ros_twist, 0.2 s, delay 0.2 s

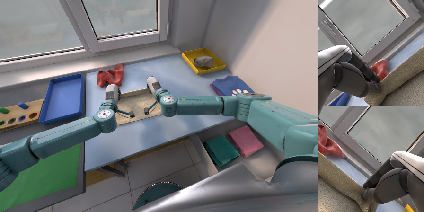R 639 -128 756, 63 5 -77, 77 -1 63, 0, tips 14 37 125, 18 53 126, 4 51 125. L 650 36 756, 63 -12 -77, -77 9 -64, 0, tips 14 -37 125, 21 -51 126, 4 -49 125. Base. Head -20 54. Camera 203 -25 1203, 55 -20 -81, -34 -94 0

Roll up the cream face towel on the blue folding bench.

right_twist: {linear: {x: -0.067, y: 0.002, z: -0.027}, angular: {x: 0.02, y: -0.19, z: 0.00}}
right_gripper: {position: 0.000}
right_thumb: {thumb_x: 0.000, thumb_y: 0.000, thumb_z: 0.000}
right_index: {index_x: 0.000, index_y: 0.000, index_z: 0.000}
right_middle: {middle_x: 0.000, middle_y: 0.000, middle_z: 0.000}
left_twist: {linear: {x: -0.067, y: 0.001, z: -0.024}, angular: {x: -0.01, y: -0.18, z: 0.00}}
left_gripper: {position: 0.000}
left_thumb: {thumb_x: 0.000, thumb_y: 0.000, thumb_z: 0.000}
left_index: {index_x: 0.000, index_y: 0.000, index_z: 0.000}
left_middle: {middle_x: 0.000, middle_y: 0.000, middle_z: 0.000}
cmd_vel: {linear: {x: 0.000, y: 0.000}, angular: {z: 0.00}}
head: {pan: 0.00, tilt: 0.00}
